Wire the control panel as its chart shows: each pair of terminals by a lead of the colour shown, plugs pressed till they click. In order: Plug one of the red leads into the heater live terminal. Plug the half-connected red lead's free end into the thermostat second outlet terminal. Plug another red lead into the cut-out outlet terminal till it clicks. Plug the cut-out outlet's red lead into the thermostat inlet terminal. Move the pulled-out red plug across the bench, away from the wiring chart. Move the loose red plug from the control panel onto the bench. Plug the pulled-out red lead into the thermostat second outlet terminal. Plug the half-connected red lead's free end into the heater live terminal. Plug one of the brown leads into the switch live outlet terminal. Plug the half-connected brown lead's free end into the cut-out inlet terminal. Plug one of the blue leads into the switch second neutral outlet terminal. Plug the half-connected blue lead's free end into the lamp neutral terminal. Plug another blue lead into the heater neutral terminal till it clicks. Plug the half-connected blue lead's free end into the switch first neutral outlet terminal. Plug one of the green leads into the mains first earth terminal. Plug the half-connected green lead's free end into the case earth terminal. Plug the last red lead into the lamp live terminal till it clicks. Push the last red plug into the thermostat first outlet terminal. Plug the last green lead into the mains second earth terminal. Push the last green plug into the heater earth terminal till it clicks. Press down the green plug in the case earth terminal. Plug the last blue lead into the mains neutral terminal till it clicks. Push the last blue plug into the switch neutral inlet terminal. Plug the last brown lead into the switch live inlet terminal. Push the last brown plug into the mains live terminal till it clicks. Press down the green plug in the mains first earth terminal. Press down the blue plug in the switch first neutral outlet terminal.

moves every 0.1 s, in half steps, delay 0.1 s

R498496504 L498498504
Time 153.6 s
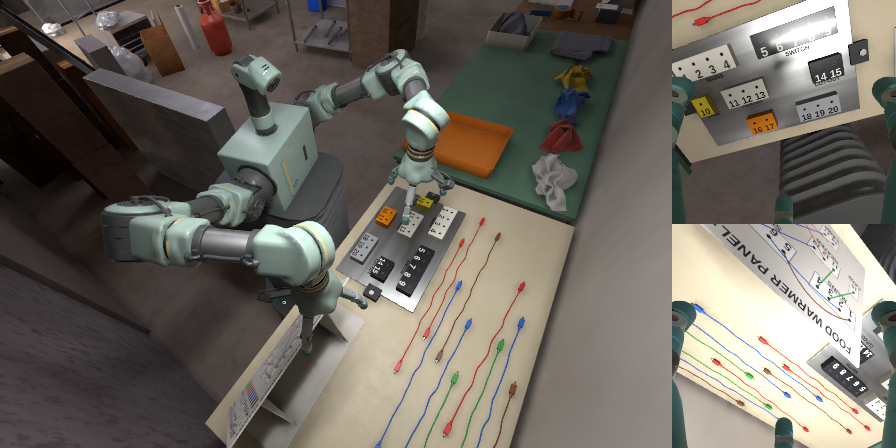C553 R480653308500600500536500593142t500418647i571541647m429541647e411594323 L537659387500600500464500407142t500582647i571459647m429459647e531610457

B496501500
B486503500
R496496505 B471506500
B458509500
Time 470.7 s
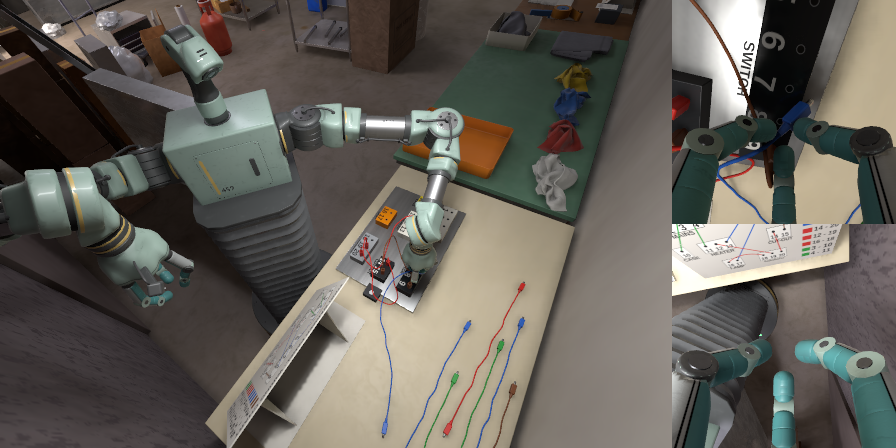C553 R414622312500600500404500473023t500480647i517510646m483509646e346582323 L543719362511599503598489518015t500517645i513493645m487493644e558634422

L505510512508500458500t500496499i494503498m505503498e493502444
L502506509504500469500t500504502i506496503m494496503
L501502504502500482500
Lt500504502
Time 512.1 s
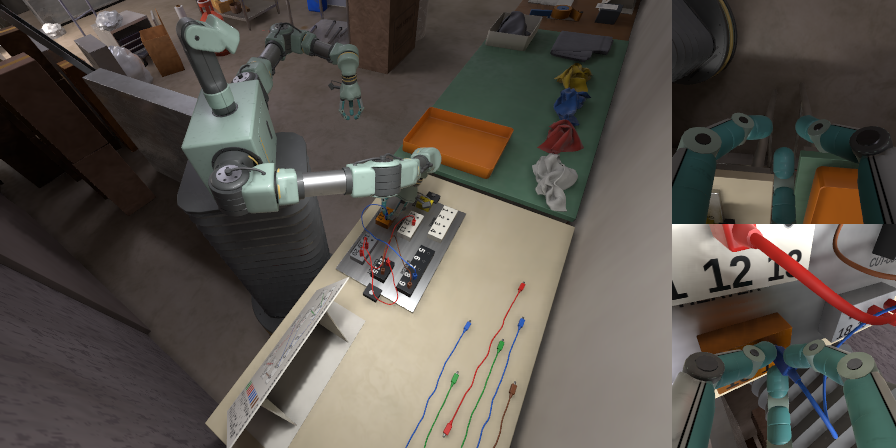C553 R527723422449581471426442467010t500484647i510503643m488501644e516643390 L498697542500600496499504600023t500520647i517490646m483490646e434626571

hold
R495506494i493498497m509499497
R495500494500500497500i499500500m500499500
R493494492504500488500t500498500i501501500m499500500
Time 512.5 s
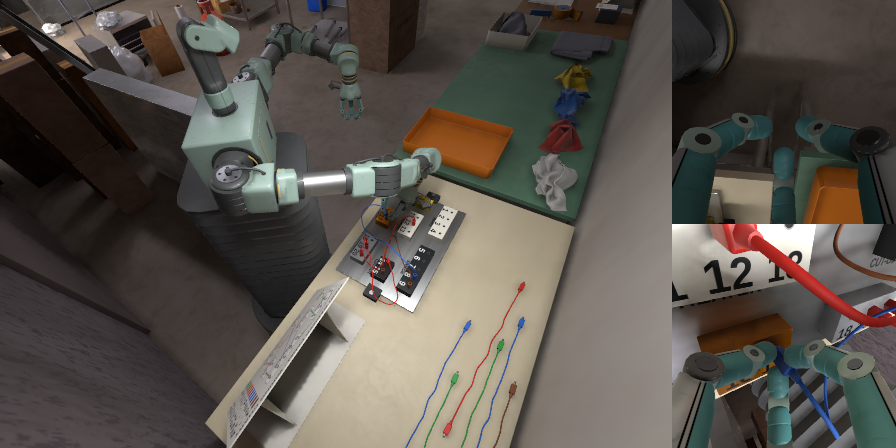C553 R527723422449581471426442467010t500484647i510503643m488501644e516643390 L498697542500600496499504600023t500520647i517490646m483490646e434626571

R493488492513500477500t500497500i502501500m498501500
R492482494519500469500t500495500i503502500m498502500
R491478496522500464500m498502500
R490478497523500463500i501501500m499502500
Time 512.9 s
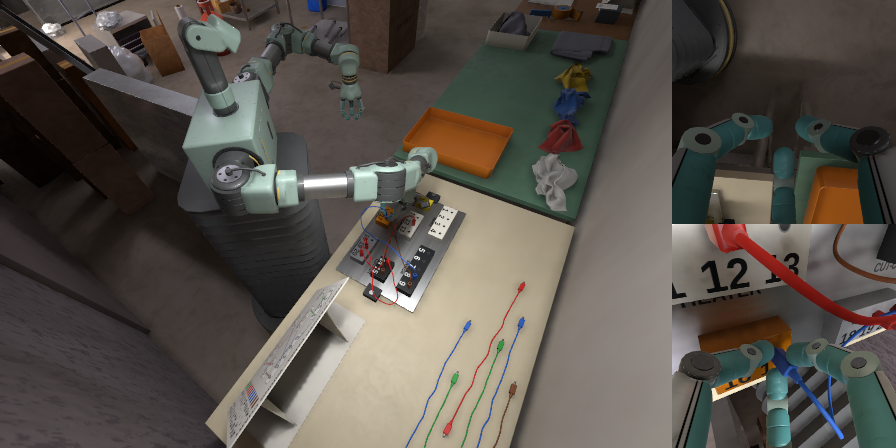C553 R526722421459588476420453464017t500480647i513505644m484502645e518638378 L498697542500600496499504600023t500520647i517490646m483490646e434626571

R490478497523498463500
R491478498523498463500
R492480497523498463500i502502501m499503501
R492480497523500463500i503503502m499505501
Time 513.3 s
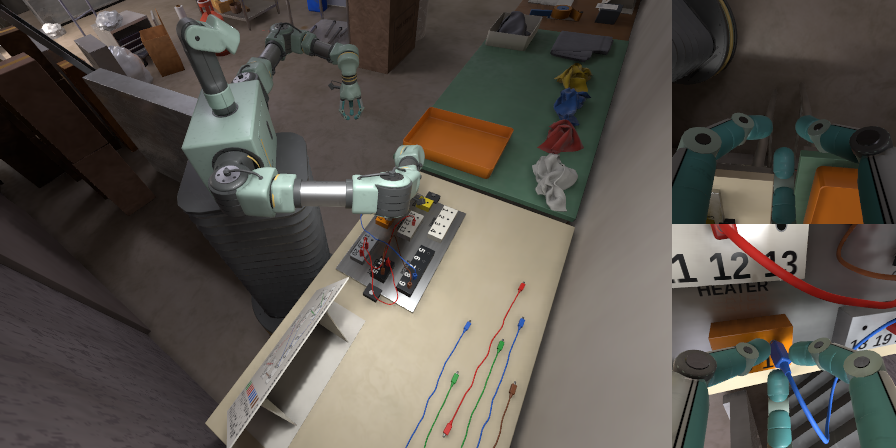C553 R526719421478597487413475458019t500479647i514505644m484504645e518634365 L498697542500600496499504600023t500520647i517490646m483490646e434626571

R492482497521500466500i504504503m499505502
R492484497515500474500m499504501
R494490498i502502501
hold
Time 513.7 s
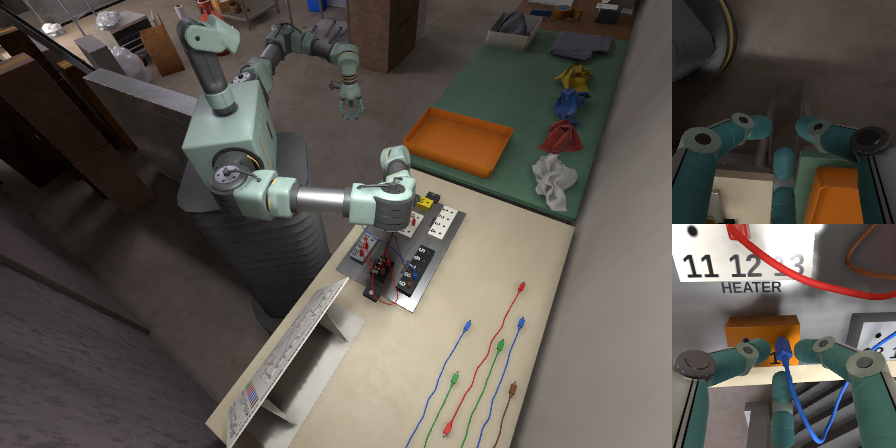C553 R525717421496600497410495457024t500479647i517509646m483509646e517633357 L498697542500600496499504600023t500520647i517490646m483490646e434626571

Ri501501500m499501500
hold
hold
R495500496t500506500i493496500m507496500
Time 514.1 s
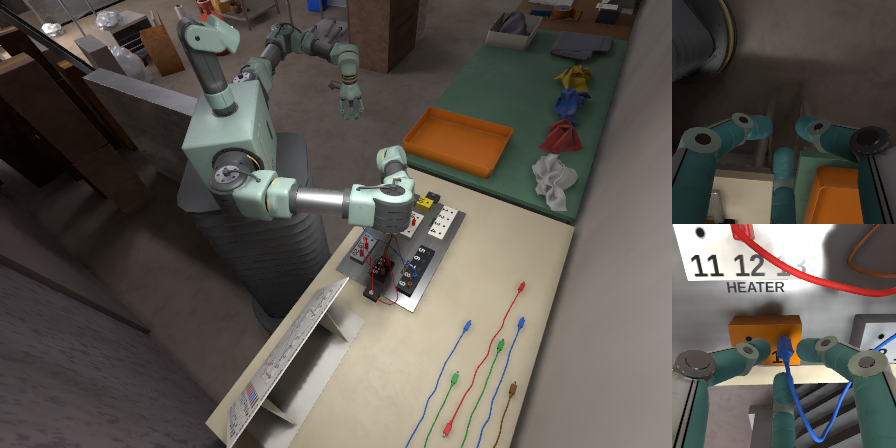C553 R525717422497600498410497456026t500479647i518510646m482510646e517633357 L498697542500600496499504600023t500520647i517490646m483490646e434626571

R494502498i491496500m509495500
Rt500506500i495498500m504498500
Rt500506500i496498500m504498500
Rt500507497i492495496m508496496
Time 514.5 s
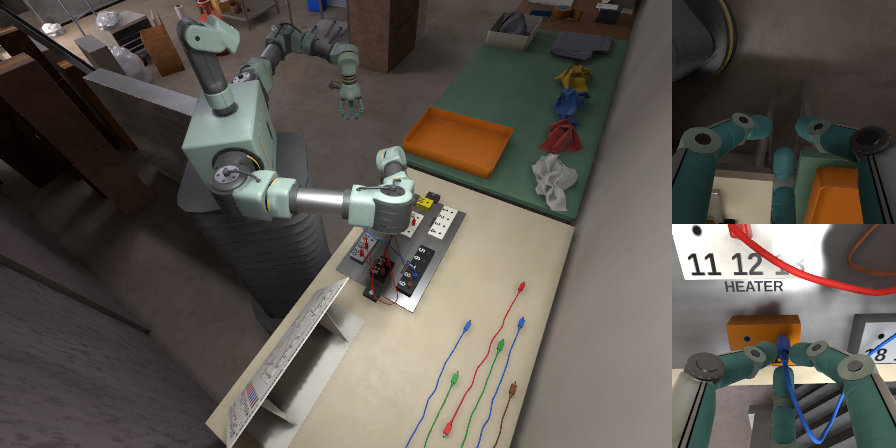C553 R525717421497600498410497456011t500486647i512507647m488507646e517633357 L498697542500600496499504600023t500520647i517490646m483490646e434626571

Rt500503500i498499500m502499500
R500498497t500506497i492495496m508496496
R502498497t500509496i488493493m511494493
R502500497i489494494m511494494
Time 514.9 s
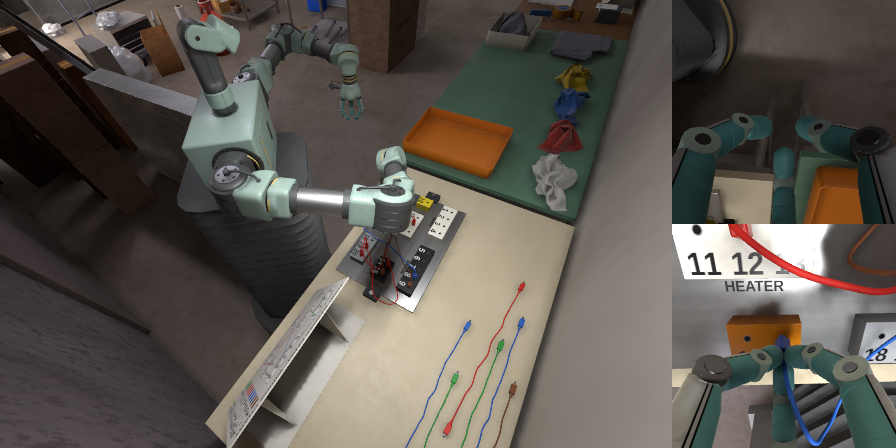C553 R525718422497600498410497456002t500491646i508504645m492504645e517633357 L498697542500600496499504600023t500520647i517490646m483490646e434626571

Rt500506497i492496495m508496495
Rt500505498i493497496m507497497
Rt500504498i495497497m505498497
Rt500503499i495498498m505498498
Rt500502499i496498498m504498498
R497500498i497498498
Rt500502499i497499499m503499499
Rt500501499i498499499m502499499
hold
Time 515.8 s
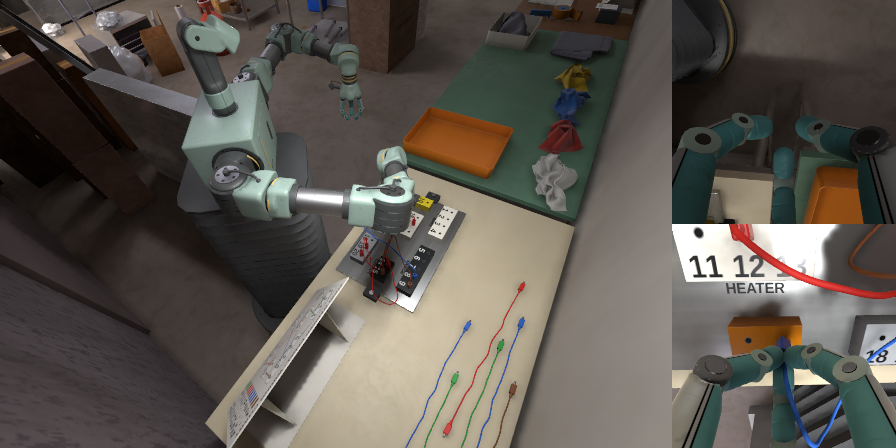C553 R525718421497600498410497456002t500491646i508504646m492504645e517633357 L498697542500600496499504600023t500520647i517490646m483490646e434626571

R495502496t500501500
R497506498t500502500i497498499m503499499
R498512496t500504499i495497498m505498498
R498518496i495498498
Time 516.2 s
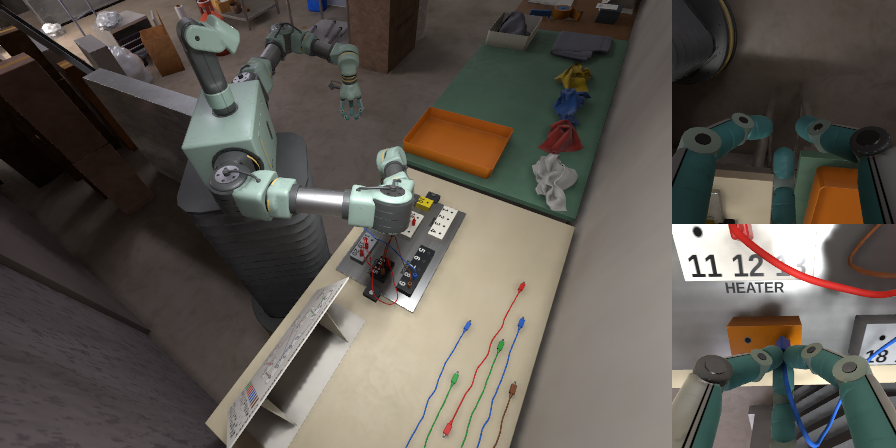C553 R525718421497600498410497457002t500491646i508504646m492504645e517633357 L498697542500600496499504600023t500520647i517490646m483490646e434626571

R498524496t500502499i497499499m503499499
R496530495t500501499i498499499m502499499
R498530496m501500500
R498524496t500501500i499500500
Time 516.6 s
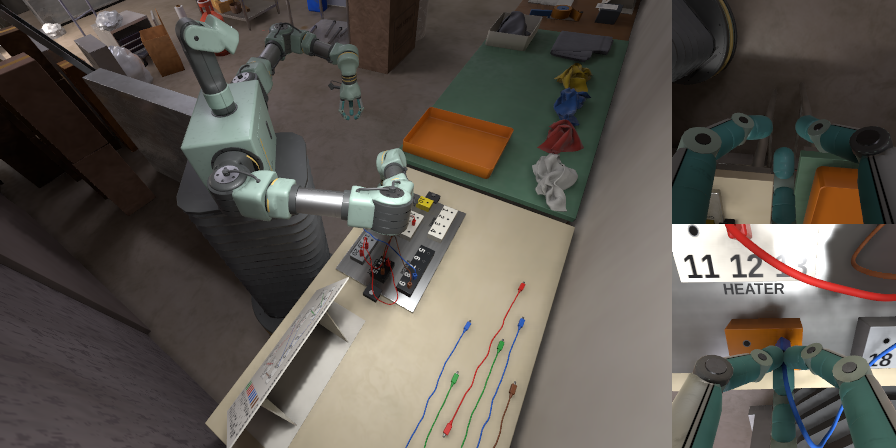C553 R525720421498600498410497457002t500491645i508504645m492504645e517635357 L498697542500600496499504600023t500520647i517490646m483490646e434626571

R498518496t500503499i496498499m504498499
R498510496t500506498i492495497m508496497
R498502496t500508496i490495495m510495495
R498498496i491495496m509495496
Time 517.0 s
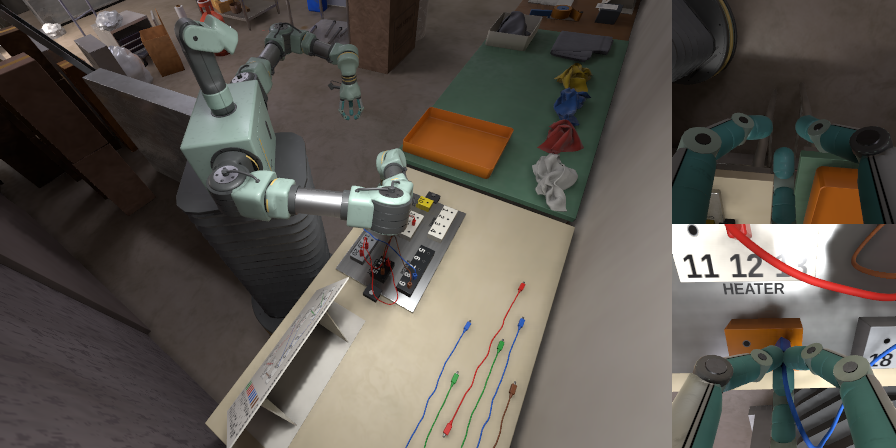C553 R525720421497600498410497457002t500491646i507504645m492504644e517635358 L498697542500600496499504600023t500520647i517490646m483490646e434626571

R498496496t500506497i492496497m508496497
Rt500505497i494497497m507497497
Rt500504498i495497498m506497498
Rt500503499i497498499m504498499
